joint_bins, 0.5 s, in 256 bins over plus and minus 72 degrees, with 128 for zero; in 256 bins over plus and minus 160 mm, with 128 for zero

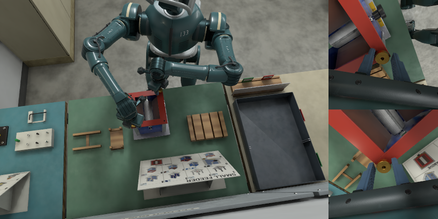R joints 116 18 -114 66 -61 87 57, 557 -117 212, 0 0 -100, 25 97 0, 36. L joints 109 12 -88 100 -70 93 -26, 364 -25 213, 0 1 -100, -91 42 1, 36. Torso joints 406. Base. Camera 840 71 1209, -35 -5 -93, -14 99 0

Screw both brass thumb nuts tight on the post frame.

123 129 139 127 119 134 30 83 139 128 117 128 137 118 225 83 127 128 128 128
